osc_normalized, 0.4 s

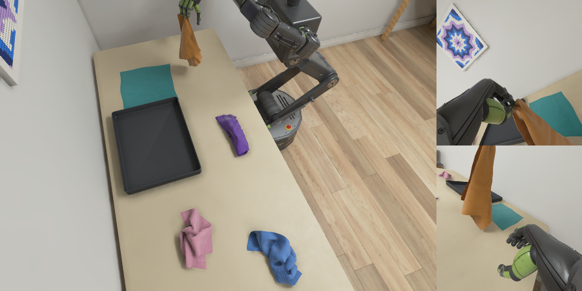R 470 -256 922, 5 37 -93, 93 32 18, 51, tips 15 14 125, 21 80 125, 4 81 125, -13 81 122, -27 83 109. L 559 -27 1139, 48 7 -87, -86 -17 -49, 0, tips 14 -47 121, 22 -57 126, 4 -54 123, -12 -52 122, -28 -54 109. Base. Camera 789 1081 1835, -17 -49 -85, -95 33 0

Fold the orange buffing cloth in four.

[-0.011, 0.173, 0.062, 0.121, 0.089, -0.410, -0.04, 0.001, 0.014, 0.005, 0.000, -0.001, 0.000, 0.000, -0.012, 0.000, 0.000, -0.006, 0.000, 0.001, -0.007, 0.000, 0.090, -0.014, 0.015, -0.009, 0.053, 0.110, 1.00, 0.000, 0.000, 0.000, 0.000, 0.000, 0.000, 0.000, 0.000, 0.000, 0.000, 0.000, 0.000, 0.000, 0.000, 0.000, 0.000, 0.000, 0.000]
